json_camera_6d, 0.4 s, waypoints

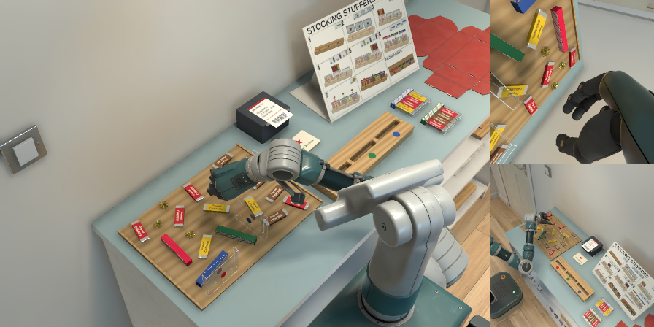R -48 38 1329, -29 -16 94, -77 62 -14, 26, tips 15 26 125, 24 68 125, 6 67 125, -10 40 67, -21 39 60. Base. Camera 1149, -2 -69 -73
{"arm": {"position": [-0.048, 0.038, 1.329], "rotation": [0.563, 0.769, 0.302, -0.772, 0.620, -0.138], "gripper": 0.026, "thumb": [0.015, 0.026, 0.125], "index": [0.024, 0.068, 0.125], "middle": [0.006, 0.067, 0.125], "ring": [-0.010, 0.040, 0.067], "little": [-0.021, 0.039, 0.060]}, "base": [0.000, 0.000, 0.000]}

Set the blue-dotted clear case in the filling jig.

{"arm": {"position": [-0.007, 0.067, 1.332], "rotation": [0.690, 0.661, -0.294, -0.722, 0.604, -0.337], "gripper": 0.026, "thumb": [0.015, 0.026, 0.125], "index": [0.024, 0.068, 0.125], "middle": [0.006, 0.067, 0.125], "ring": [-0.010, 0.040, 0.066], "little": [-0.021, 0.039, 0.060]}, "base": [0.000, 0.000, 0.000]}
